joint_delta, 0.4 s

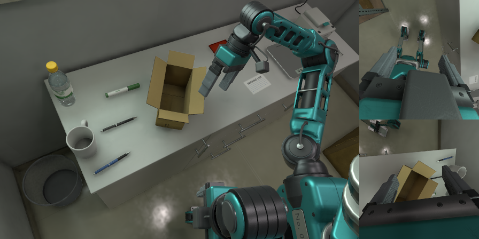R joints 53 113 -26 110 -46 94 -114, 286 -403 316, 22 37 -90, 74 54 40, 94. L joints 127 5 -85 82 -54 101 -97, 344 -48 355, 0 0 -100, 0 -100 0, 94. Torso joints 139. Camera 489 -23 851, -17 -44 -88, -98 0 18

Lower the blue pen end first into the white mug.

R653371292469433440767500 L500500500499500501500500
